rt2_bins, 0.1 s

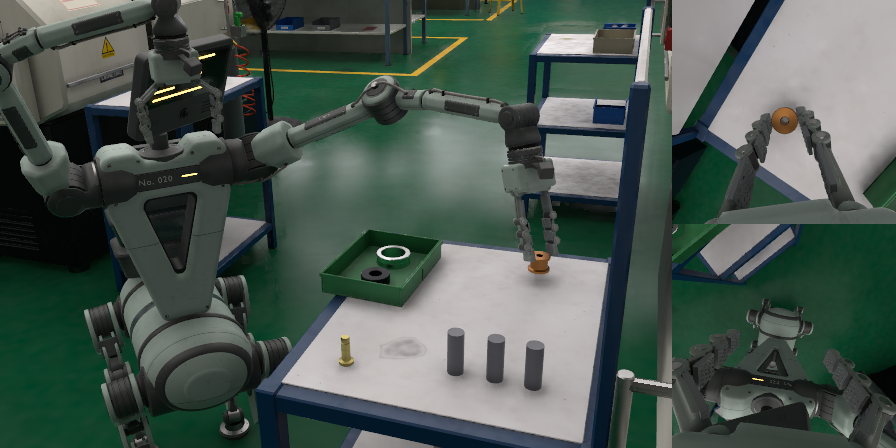R 334 7 275, 0 0 -100, 0 -100 0, 116. L 692 567 64, 34 0 -94, 0 -100 0, 38. Camera 1700 -245 659, -85 35 -39, 39 92 -5

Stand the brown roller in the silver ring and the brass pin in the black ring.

0 128 128 128 128 128 128 0 121 121 139 128 128 127 252
